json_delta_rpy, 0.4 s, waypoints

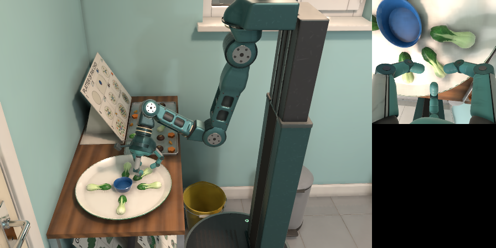R 417 56 36, 0 0 -100, -34 -94 0, 43, tips 0 -30 137, 26 15 137, -26 15 137. Base. Camera 300 1148 935, -3 -84 -54, -100 3 1

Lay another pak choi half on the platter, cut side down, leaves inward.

{"arm": {"position": {"x": 12.7, "y": -82.0, "z": 28.0}, "rotation": {"roll": 0.1, "pitch": -0.1, "yaw": -27.7}, "grip": 0.33, "thumb": {"thumb_x": 0.0, "thumb_y": -3.0, "thumb_z": 0.0}, "index": {"index_x": 2.0, "index_y": 1.0, "index_z": 0.0}, "middle": {"middle_x": -2.0, "middle_y": 1.0, "middle_z": -0.2}}}
